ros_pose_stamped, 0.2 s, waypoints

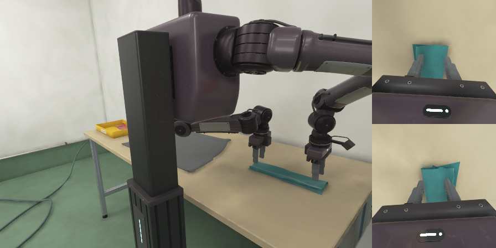R 455 -220 47, 11 2 -99, -99 -12 -11, 44. L 423 22 47, 9 11 -99, 99 13 11, 45. Base. Camera -369 -570 455, 55 80 -24, 82 -57 -5
right_pose: {position: {x: 0.4550, y: -0.2197, z: 0.0474}, orientation: {x: -0.747, y: 0.663, z: -0.036, w: 0.042}}
right_gripper: {position: 0.0436}
left_pose: {position: {x: 0.4234, y: 0.0217, z: 0.0471}, orientation: {x: -0.654, y: -0.753, z: -0.072, w: 0.002}}
left_gripper: {position: 0.0446}
base: {forward: 0.0000, left: 0.0000, turn_left: 0.000}

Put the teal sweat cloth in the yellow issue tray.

right_pose: {position: {x: 0.4600, y: -0.2167, z: 0.0399}, orientation: {x: -0.745, y: 0.667, z: -0.015, w: 0.018}}
right_gripper: {position: 0.0489}
left_pose: {position: {x: 0.4311, y: 0.0219, z: 0.0406}, orientation: {x: -0.655, y: -0.754, z: -0.047, w: 0.017}}
base: {forward: 0.0000, left: -0.0001, turn_left: 0.000}
